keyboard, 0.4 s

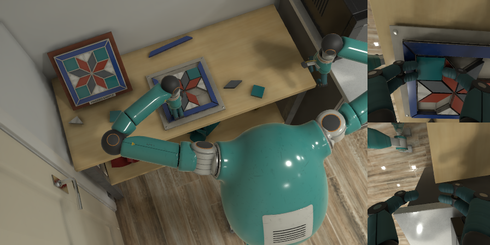R 434 1500 767, 0 100 -1, -21 1 98, 35, tips 0 -27 129, 12 25 131, -12 25 131. L -138 1623 694, 0 100 1, -34 -1 94, 43, tips 0 33 131, 12 -27 130, -12 -27 130. Base. Camera 1649, -6 93 36, 100 6 0

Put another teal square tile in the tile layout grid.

R> x1 L> a21 r32 s3 q8 z18 thumb 0 12 11 index 0 -16 12 middle 0 -16 12
